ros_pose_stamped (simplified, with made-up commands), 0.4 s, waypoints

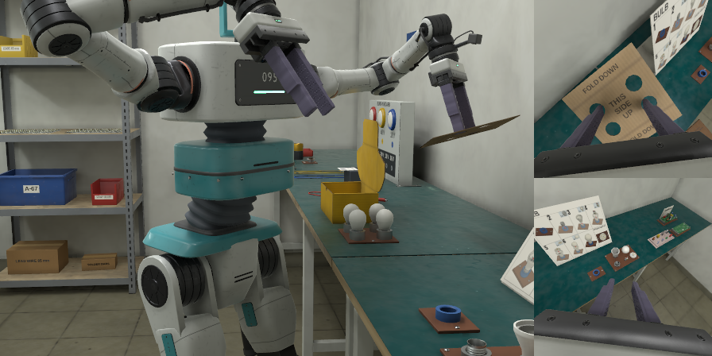R 455 -228 367, 61 5 -79, 9 -100 0, 40. L 420 402 298, 34 -1 -94, 14 -99 6, 91. Base. Camera 1015 -954 393, -67 73 -15, 74 68 0
right_pose: {position: {x: 0.4550, y: -0.2281, z: 0.3673}, orientation: {x: -0.945, y: -0.042, z: -0.325, w: 0.014}}
right_gripper: {position: 0.0401}
left_pose: {position: {x: 0.4203, y: 0.4019, z: 0.2977}, orientation: {x: 0.982, y: 0.077, z: 0.171, w: 0.018}}
left_gripper: {position: 0.0908}
base: {forward: 0.0000, left: 0.0000, turn_left: 0.000}

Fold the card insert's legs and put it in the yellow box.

right_pose: {position: {x: 0.4544, y: -0.2255, z: 0.3695}, orientation: {x: -0.944, y: -0.044, z: -0.327, w: 0.020}}
right_gripper: {position: 0.0371}
left_pose: {position: {x: 0.4427, y: 0.3110, z: 0.3347}, orientation: {x: 0.964, y: -0.037, z: 0.250, w: 0.085}}
left_gripper: {position: 0.0869}
base: {forward: -0.0002, left: 0.0000, turn_left: 0.000}
